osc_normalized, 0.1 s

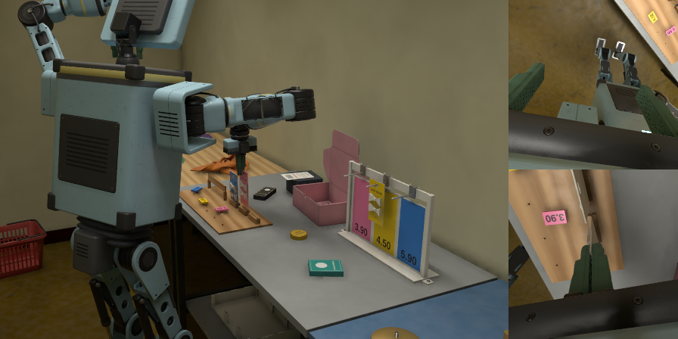R 381 -166 161, 2 -2 -100, 85 -53 3, 1. L 270 247 557, 0 0 -100, 0 -100 0, 110. Base. Camera -1227 -1265 747, 80 52 -28, 54 -84 0

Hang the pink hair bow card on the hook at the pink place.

[-0.046, -0.094, 0.079, 0.000, 0.000, 0.000, 1.00, 0.000, 0.000, 0.000, 0.000, 0.000, 0.000, -1.00, 0.000, 0.000, 0.000]
